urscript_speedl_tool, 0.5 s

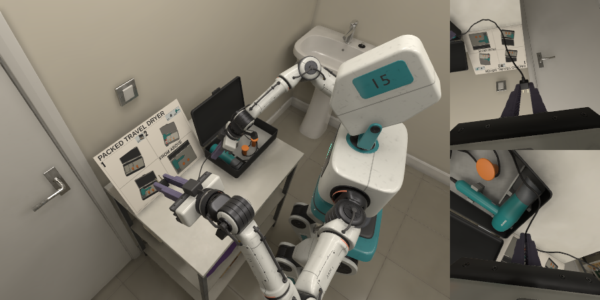R -23 1004 780, -43 90 5, -11 0 -99, 3. L -150 660 418, -71 43 56, -62 0 -79, 23. Base. Camera 1106, 2 78 63, 100 -2 0

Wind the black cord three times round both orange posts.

speedl(in_tool([0.061, -0.098, -0.020, 0.29, 0.06, 0.63]), a=5) # right
rq_move(254) # right
speedl(in_tool([-0.013, -0.109, 0.000, 0.07, 0.04, 0.04]), a=5) # left
rq_move(255) # left
set_base([0.000, 0.000, 0.000])
